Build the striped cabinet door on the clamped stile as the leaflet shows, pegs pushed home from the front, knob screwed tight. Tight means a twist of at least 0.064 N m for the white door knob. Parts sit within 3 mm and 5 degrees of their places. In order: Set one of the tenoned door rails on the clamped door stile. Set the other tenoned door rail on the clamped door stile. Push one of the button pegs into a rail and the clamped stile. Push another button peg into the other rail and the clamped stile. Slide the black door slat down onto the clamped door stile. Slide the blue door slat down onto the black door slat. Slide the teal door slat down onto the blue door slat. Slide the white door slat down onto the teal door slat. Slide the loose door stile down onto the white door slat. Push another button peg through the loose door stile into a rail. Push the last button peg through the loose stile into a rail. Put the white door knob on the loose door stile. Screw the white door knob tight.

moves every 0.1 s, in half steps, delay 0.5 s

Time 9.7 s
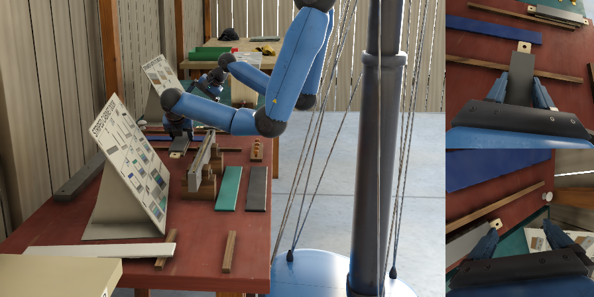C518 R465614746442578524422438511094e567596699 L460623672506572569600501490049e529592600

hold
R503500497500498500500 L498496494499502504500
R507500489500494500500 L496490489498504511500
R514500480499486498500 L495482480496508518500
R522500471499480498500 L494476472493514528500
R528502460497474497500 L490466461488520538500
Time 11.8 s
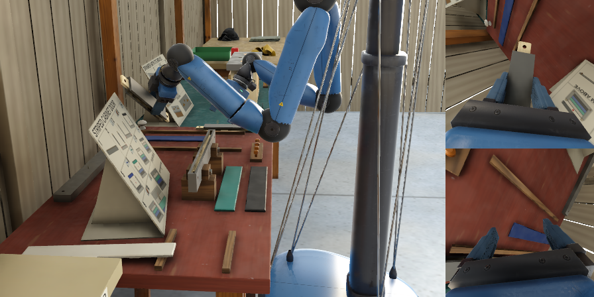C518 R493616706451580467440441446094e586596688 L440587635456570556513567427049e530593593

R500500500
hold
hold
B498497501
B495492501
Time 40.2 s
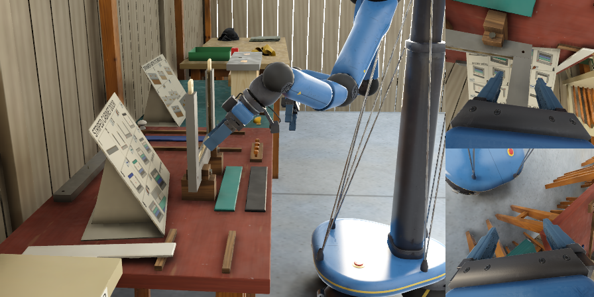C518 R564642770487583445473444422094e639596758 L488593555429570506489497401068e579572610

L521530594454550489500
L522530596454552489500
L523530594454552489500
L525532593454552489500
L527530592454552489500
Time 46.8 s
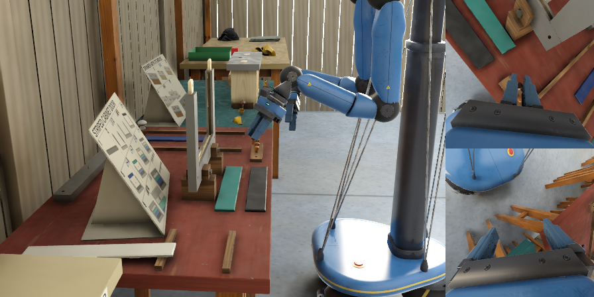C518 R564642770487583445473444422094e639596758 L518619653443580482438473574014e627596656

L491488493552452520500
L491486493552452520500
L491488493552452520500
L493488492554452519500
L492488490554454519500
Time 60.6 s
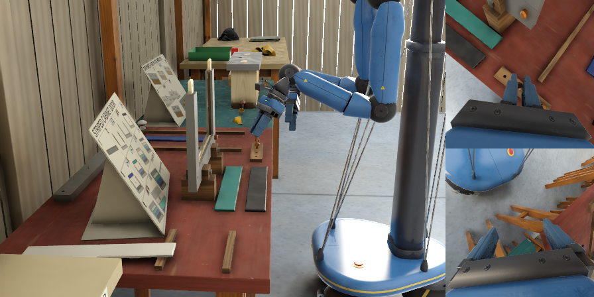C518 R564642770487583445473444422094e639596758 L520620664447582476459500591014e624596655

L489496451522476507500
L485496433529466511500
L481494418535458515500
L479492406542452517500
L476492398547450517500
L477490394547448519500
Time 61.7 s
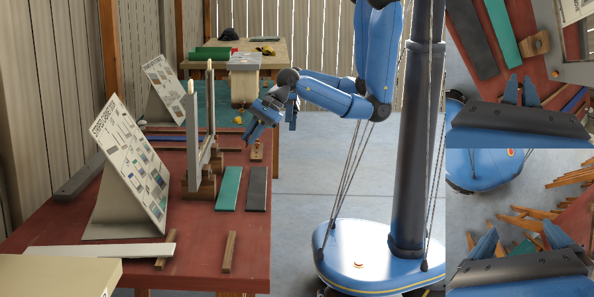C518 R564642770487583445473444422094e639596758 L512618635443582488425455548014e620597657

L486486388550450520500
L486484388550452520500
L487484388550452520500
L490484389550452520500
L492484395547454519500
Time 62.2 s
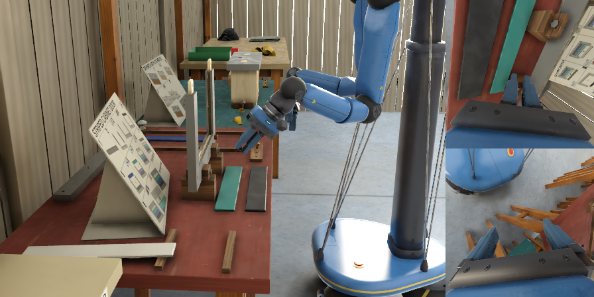C518 R564642770487583445473444422094e639596758 L506615604433574496428433482014e610596651

L491486403543458519500
L493488420535466515500
L492492437527474511500
L484500455520480508500
L473510471512488504500
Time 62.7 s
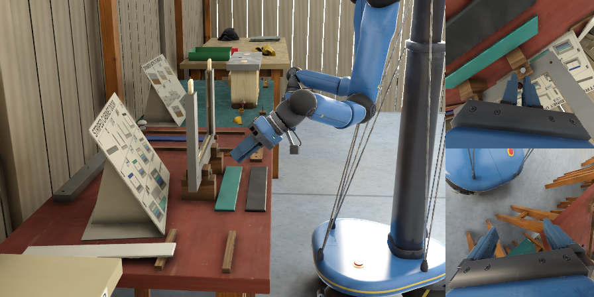C518 R564642770487583445473444422094e639596758 L502611574422562496462446425014e600592636

L463518486505494502500
L457520494
L465516498
L478510499
L492506501
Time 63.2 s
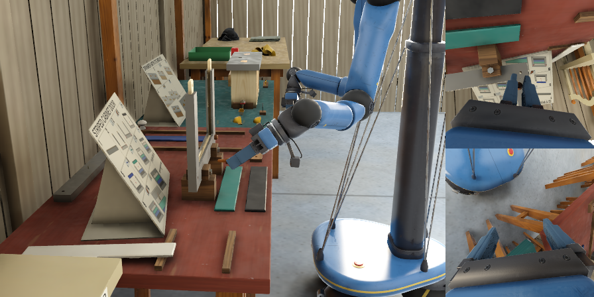C518 R565642770487583445473444422094e639596758 L498610555417555491489468406014e595587625

L498500501
hold
hold
L500500500
L500502500
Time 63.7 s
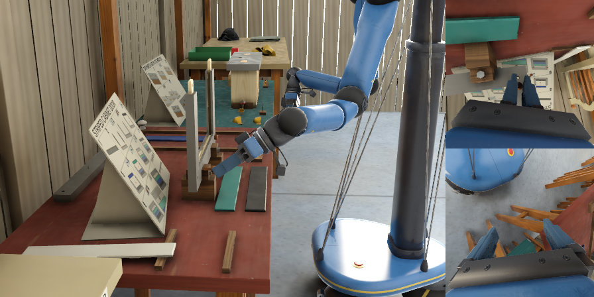C518 R564642770487583445473444422094e639596758 L490614554417554490491469405014e590584621

L497504499
L497506497
L497508497
L497510497
L495510498
L495510498
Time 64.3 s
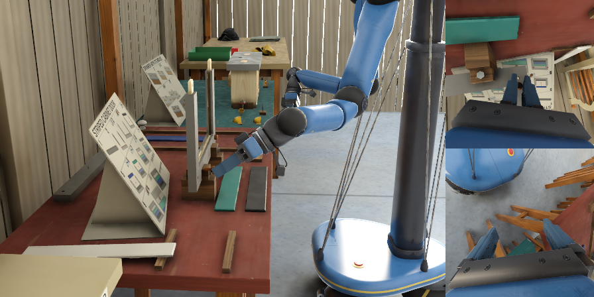C518 R564642770487583445473444422094e639596758 L490614554417554490491469405014e590584621

L497510497
L497508497
L497508497499500498500
L497506499
hold
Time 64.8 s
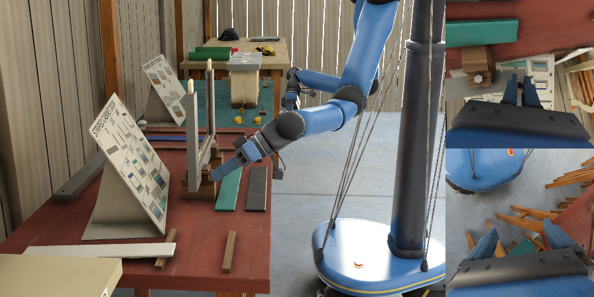C518 R564642770487583445473444422094e639596758 L488617553417554490491469405014e588583620

L496502501
L494500500
L491498499
L490500501
L488500502
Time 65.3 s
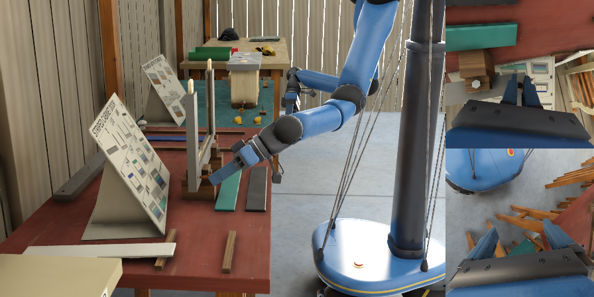C518 R564642770487583445473444422094e639596758 L487619552417555490491469405014e587582619

L487498500
L487498500
L489500500
L490500501
L490500501
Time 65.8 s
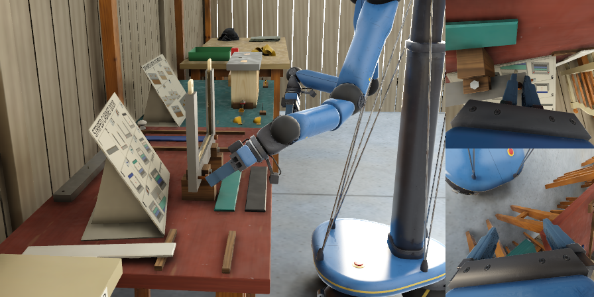C518 R564642770487583445473444422094e639596758 L485620553417555490491469405014e586581619

L489500500
L489498500
L487498500
L484498502
L497502499500500500500
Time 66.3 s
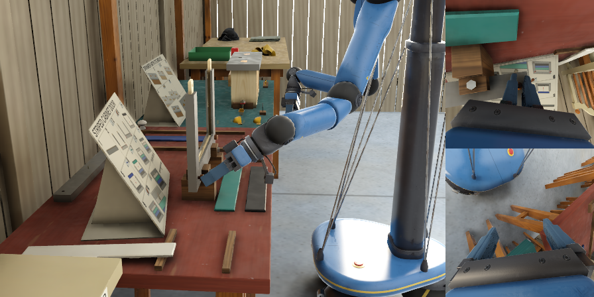C518 R564642770487583445473444422094e639596758 L482620553417555490491469405014e584580618

L499500498
hold
L496500501
hold
hold
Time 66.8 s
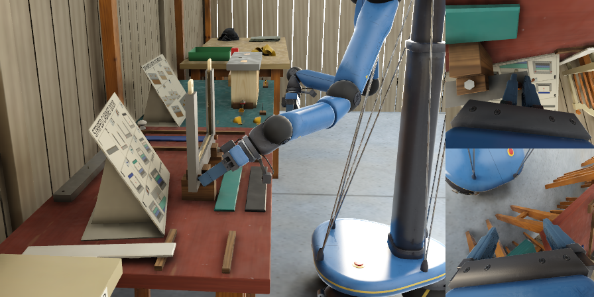C518 R565642770487583445473444422094e639596758 L481620553417555490491469405014e583579617

L498500501
hold
hold
hold
hold
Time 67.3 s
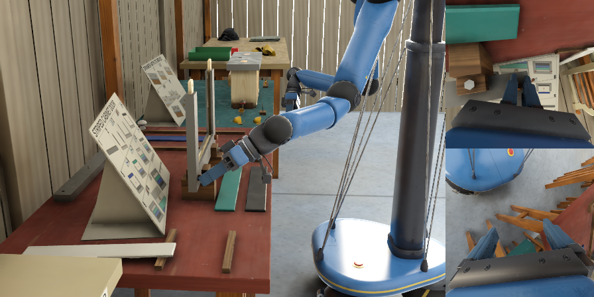C518 R565642770487583445473444422094e639596758 L481620553417555490491469405014e583579618

L500500500
hold
hold
hold
L500500500500500500519
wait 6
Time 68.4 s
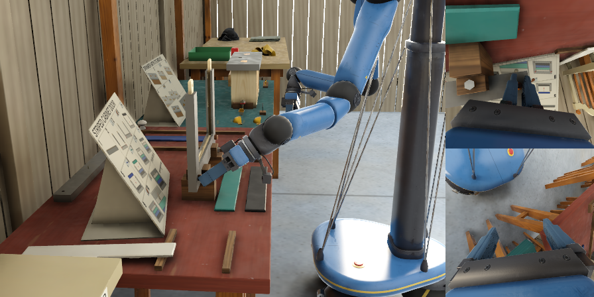C518 R564642770487583445473444422094e639596758 L481620553417555490490469405014e583579618

hold
L506496500
L517492500
L532486501498500501500
L546484503
L548484508495504498500
L541488515490508491500
L531496523484512485500
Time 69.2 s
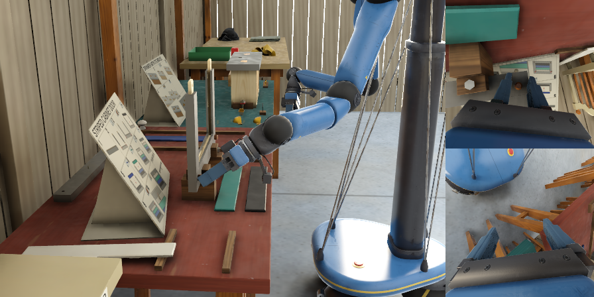C518 R564642770487583445473444422094e639596758 L481619553417555490490469405033e584580618

L522502531475516479540
L519506540468522469500
L523506547461528463500
L525506553458530460500
L528506556457530456500
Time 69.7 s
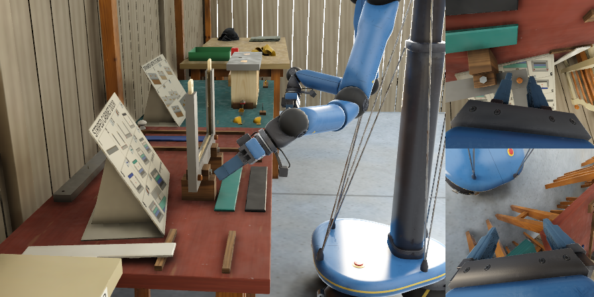C518 R565642770487583445473444422094e639596758 L493616555419557490487465407033e591585622

L531504557455532452500
L530502555455532452500
L532502554455530450500
L534500554457530450500
L535498556460530448500
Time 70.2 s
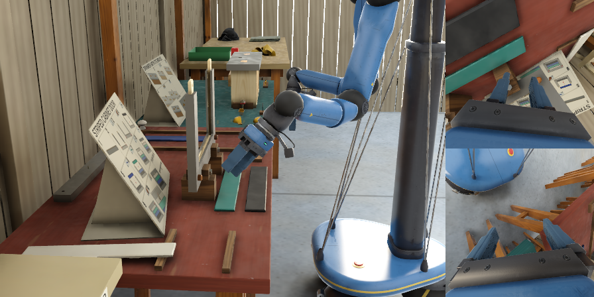C518 R564642770487583445473444422094e639596758 L499617566435575485455446428049e593589630

L535496556460530448500
L533496552464528451500
L531494544469526456500
L526494537476522462500
L519496529481516471500
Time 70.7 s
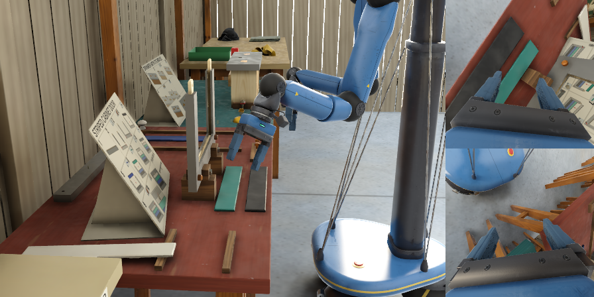C518 R564642770487583445473444422094e639596758 L509618581465586464416454471073e594592642

L513498519487510481500
L507498513492506490500
hold
L503498501499500498500
hold
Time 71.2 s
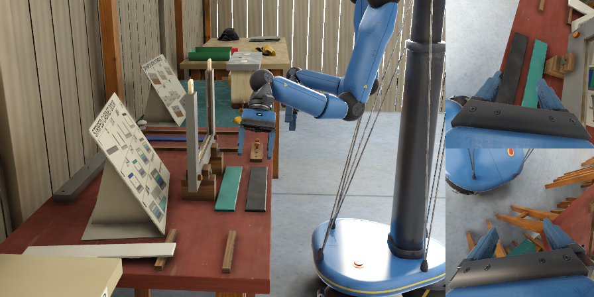C518 R564642770487583445473444422094e639596758 L518616594489580442401489504073e597593650

hold
L497508499
L499516498
L501530496
L500542494
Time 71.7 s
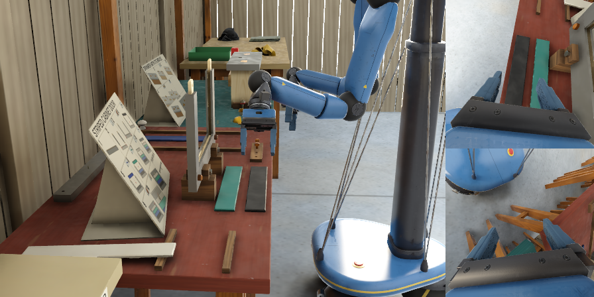C518 R564642770487583445473444422094e639596758 L520615597494577436400500510073e598594652

L500550494
L500552494
L500544494
L499536496
L499532496
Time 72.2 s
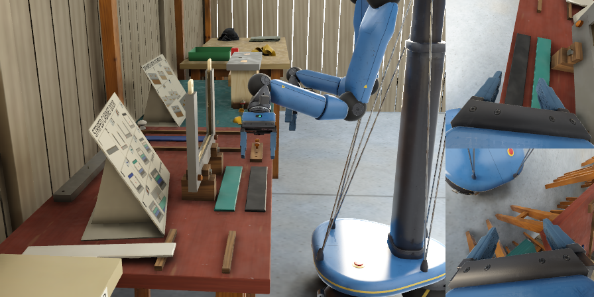C518 R564642770487583445473444422094e639596758 L520619596494577436400500510073e598594652

L501528496
L499522498
L500514500
L500506500
hold
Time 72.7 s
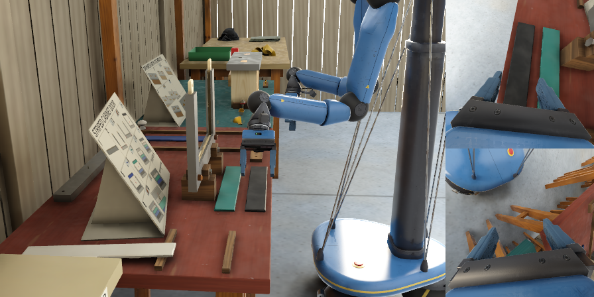C518 R564642770487583445473444422094e639596758 L519632595494577436400500510073e600594652

hold
L500500500500500500460
L500500500500500500460
L500498500500500500460
hold
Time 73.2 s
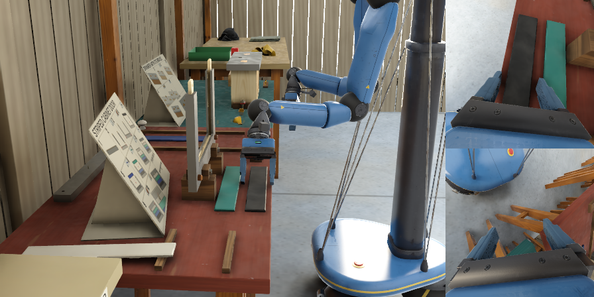C518 R564642770487583445473444422094e639596758 L519637594494577436400500510073e600594652

L500500500500500500460
L500500500500500500460
L500498500500500500490
L500492500500500500490
L501480502500500500490
L501462504
L500446506
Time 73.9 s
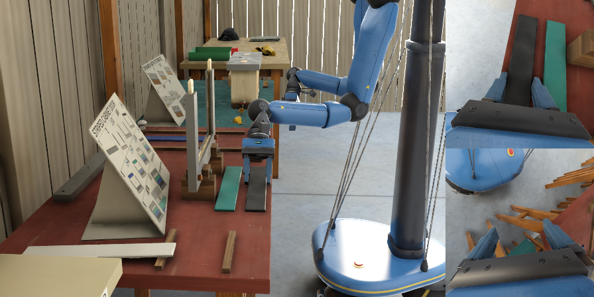C518 R564642770487583445473444422094e639596758 L519637594494577436400500510052e600594652

L501440508
L500442506
L499458504
L501474502
hold
L500496500
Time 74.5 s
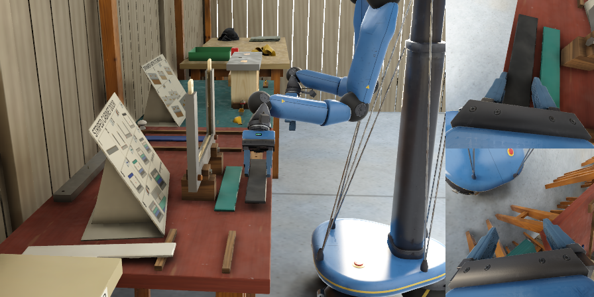C518 R564642770487583445473444422094e639596758 L519629595493577437400500510052e600594652

hold
hold
hold
B499505503
B498513508
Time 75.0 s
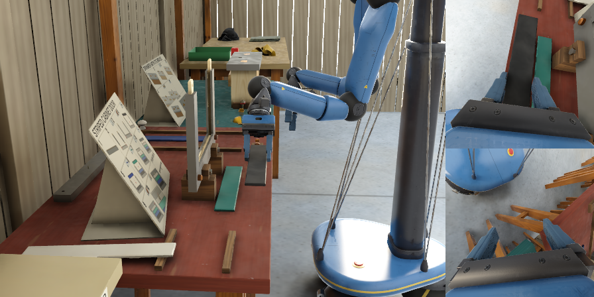C518 R564642770487583445473444422094e639596758 L519620596494577436400500510052e599594652

L501502497500500500500 B497522513
B495531517
B493539522
B492544526
B491547528
B491550529
B491551530
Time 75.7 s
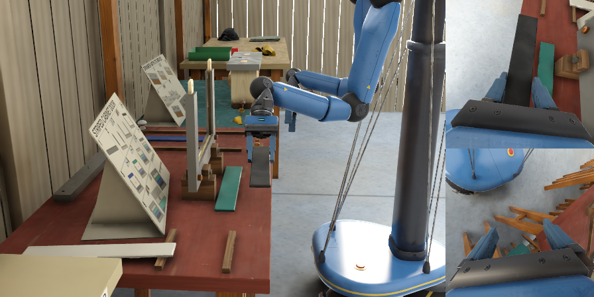C518 R563642764488582445475444421094e638596753 L522619589495576436400500507052e600594646

B491551530
B491548529
B492544527
L501496502 B493539523
B494532518
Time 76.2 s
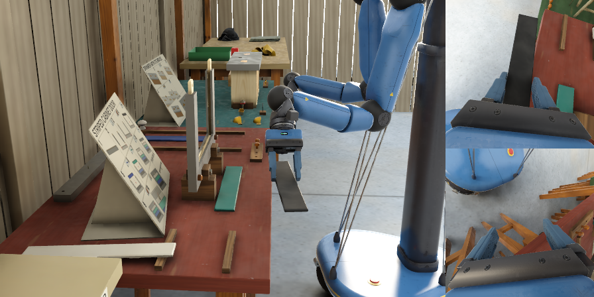C518 R561642730494583444483444419094e636596727 L537620552501577436400500498052e609594617

B496524514
B498515509
hold
hold
hold
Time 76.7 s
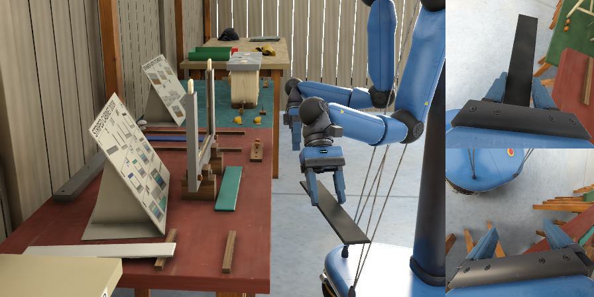C518 R562642695499583444491444417094e637596700 L557620515508577437401500487052e622594588

hold
hold
hold
R493494498499504498500 L497498503503498503500
R482488498499508496500 L491494512507494508500
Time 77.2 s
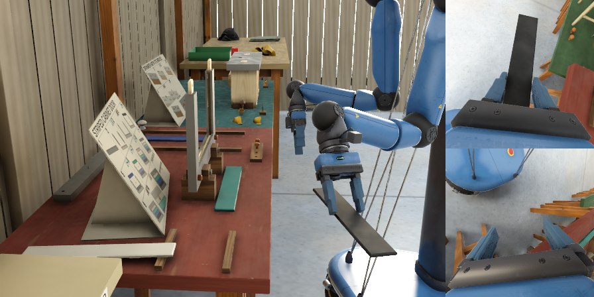C518 R563642686501583444494444417094e638596693 L563620506510577437401500484052e626594580

R468478494498512494500 L483490523511488513500
R455468488497518492460 L473490531519484519500
R440454481495526487460 L464486543529480528500
R425442476494532483460 L455480552534476535500
R415432471493536481460 L446472562539472539500
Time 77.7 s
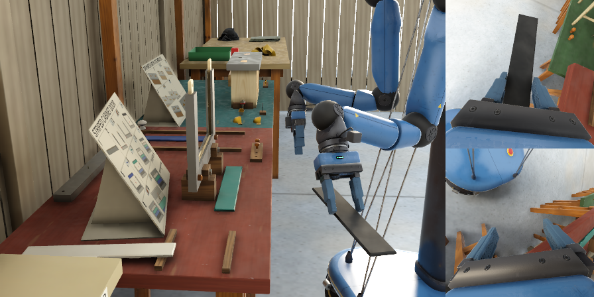C518 R562642686501583444492444418094e637596693 L563620506510578438401499484052e625594580

R407424465493538479461 L440470568545468543500
R404422464494538479500 L438466569547466543500
R404422464494540479500 L438464569551466541500
R406422468495540480500 L440462570554466538500
R403422473495540480500 L445458571556466533500
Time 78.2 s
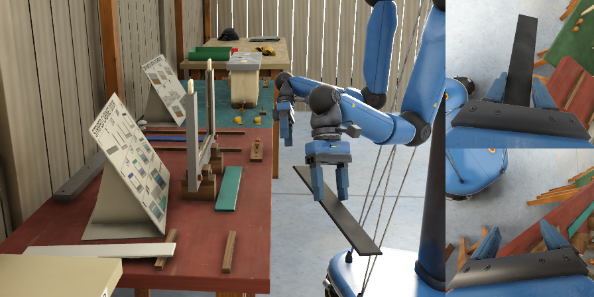C518 R548631682497581441470443423076e626597697 L555616516500590456408484466052e620592577

R402422476494542479500 L447450572558468526500
R403420477496544478500 L450444573560470519500
R405416472496542478500 L452440574562470512500
R413414465494540479500 L455436576564472507500
R427414450494536479500 L455430576565474504500
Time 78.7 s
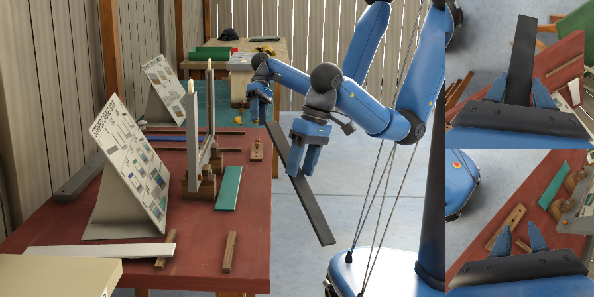C518 R522610673491579439434449444037e601593700 L538607536472596496433477429052e615590573

R440414434492530477500 L454428574566474500500
R459414421490524478500 L457428571565476498500
R477416411491518480500 L458432568563476497500
R490418402491510482500 L460432565562478495500
R498420399492506484500 L460432561562480495500
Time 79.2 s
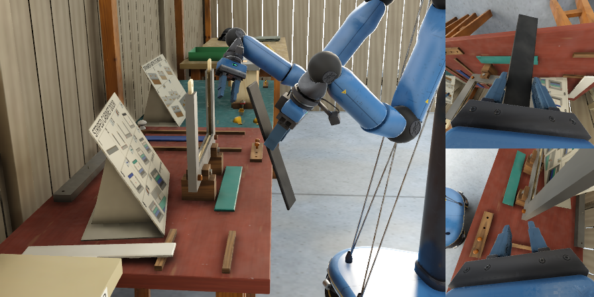C518 R495588666484579440409465477037e575580698 L525592556454581536459516410052e610587570

R500420398493506486500 L460432559560480496500
R500420400493506487500 L458432560560480496500
R496422406496506489500 L458430555559482494500
R492424412497506491500 L458432549557482492500
R491434427497506492500 L463438539549484495500
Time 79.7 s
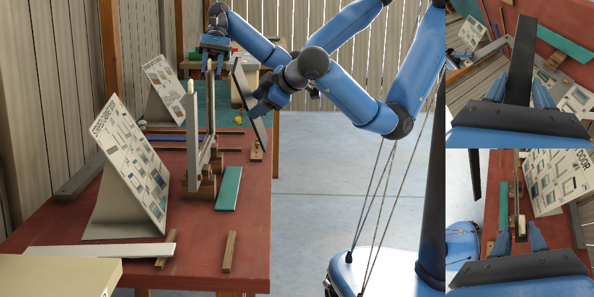C518 R485565643488577437401484498037e558564688 L514573575445552565480567428052e606585569

R492444441498508494500 L467448531541488496500
R493458458 L462462524533492497500
R496470472499504498500 L454474519523494498500
R499484485 L445484511513496500500
R500494494 L441494508
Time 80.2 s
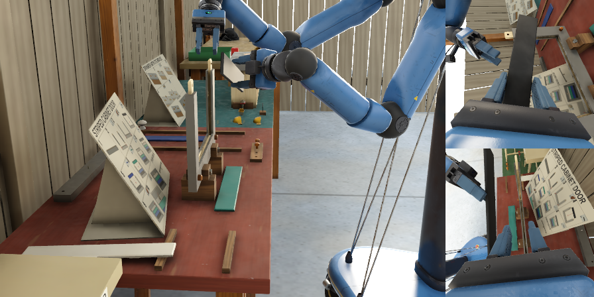C518 R483543616494575434400496505037e549546674 L502555591435518573496596473052e604585574

L453498504
R500500500 L469500503
R501508502508500499500 L483500500
R501516504518500498500
R503522501527500499500
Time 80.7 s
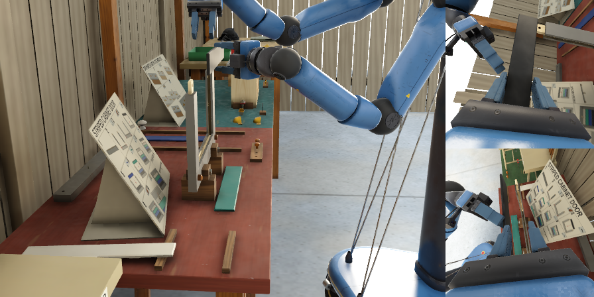C518 R482533605494575434400500509037e547535667 L490545597430500571500600499052e599583576

R503528501532500499500 L502498499
R501530502533500497500
R501526504531500497500
R501518504525500499500
R501512504516500498464
